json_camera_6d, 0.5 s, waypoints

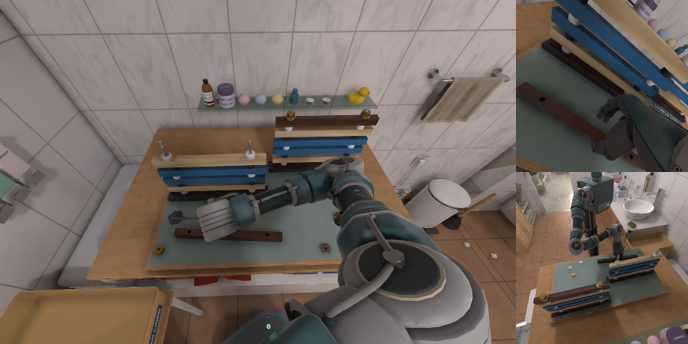R -100 174 617, -1 74 67, 3 -67 74, 37, tips 15 21 124, 24 73 126, 6 73 125, -10 40 66, -21 39 59. Base. Head -32 50. Camera 1518, 0 -65 -76
{"arm": {"position": [-0.100, 0.174, 0.617], "rotation": [-0.999, -0.033, 0.016, 0.034, -0.670, 0.742], "gripper": 0.037, "thumb": [0.015, 0.021, 0.124], "index": [0.024, 0.073, 0.126], "middle": [0.006, 0.073, 0.125], "ring": [-0.010, 0.040, 0.066], "little": [-0.021, 0.039, 0.059]}, "base": [0.000, 0.000, 0.000], "head": [-0.559, 0.865]}

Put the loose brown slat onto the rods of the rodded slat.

{"arm": {"position": [-0.099, 0.207, 0.652], "rotation": [-0.999, -0.035, 0.025, 0.042, -0.664, 0.747], "gripper": 0.036, "thumb": [0.015, 0.021, 0.124], "index": [0.024, 0.073, 0.126], "middle": [0.006, 0.072, 0.125], "ring": [-0.010, 0.041, 0.065], "little": [-0.022, 0.039, 0.059]}, "base": [0.000, 0.000, 0.000], "head": [-0.558, 0.866]}
